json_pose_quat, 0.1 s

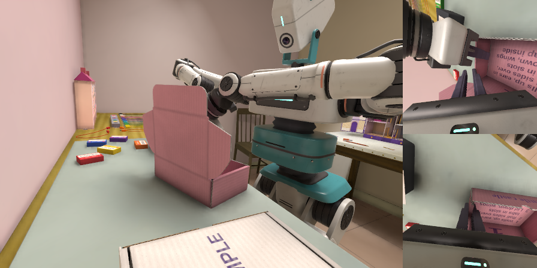R 448 -134 840, 34 6 -94, -18 98 0, 8. L 488 -120 910, 29 -69 -66, -26 61 -75, 16. Base. Camera 767 433 1072, -56 -80 -21, -82 56 6
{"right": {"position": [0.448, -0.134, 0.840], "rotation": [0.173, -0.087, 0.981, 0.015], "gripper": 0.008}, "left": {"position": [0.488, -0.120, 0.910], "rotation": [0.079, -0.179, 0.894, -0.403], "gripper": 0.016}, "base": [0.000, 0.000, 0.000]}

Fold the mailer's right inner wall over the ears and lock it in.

{"right": {"position": [0.448, -0.134, 0.839], "rotation": [0.172, -0.087, 0.981, 0.017], "gripper": 0.006}, "left": {"position": [0.489, -0.124, 0.894], "rotation": [0.081, -0.179, 0.893, -0.404]}}
